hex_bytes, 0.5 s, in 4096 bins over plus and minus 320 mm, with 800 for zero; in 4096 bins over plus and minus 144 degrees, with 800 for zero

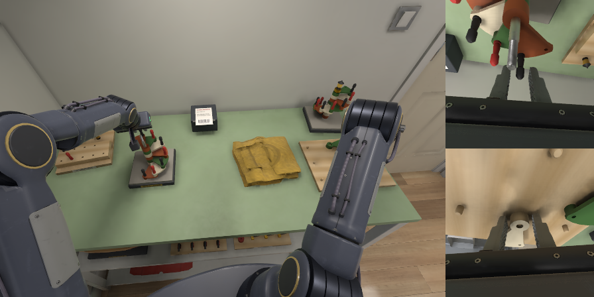R 564 697 547, 36 91 18, -46 0 89, 36. L -304 553 571, -13 83 55, -97 -1 -23, 26. Base. Head -15 49. Camera 728, 0 76 65, 100 0 0

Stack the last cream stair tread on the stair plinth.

800800800800800800D857FF8017EC800800800C28800800800800800
